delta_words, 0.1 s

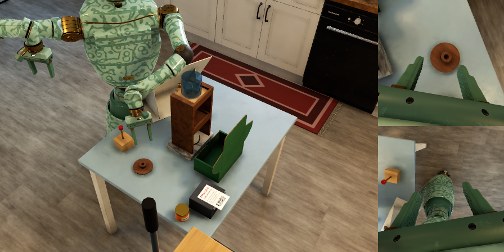R -608 983 1265, 0 100 1, -97 0 25, 72. L -195 1256 1131, 18 87 -47, -93 -1 -36, 60. Base. Camera 1402, 1 72 70, 100 -1 0

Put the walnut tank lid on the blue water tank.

R right 0 L left 8 down 47 near 13 cw 6
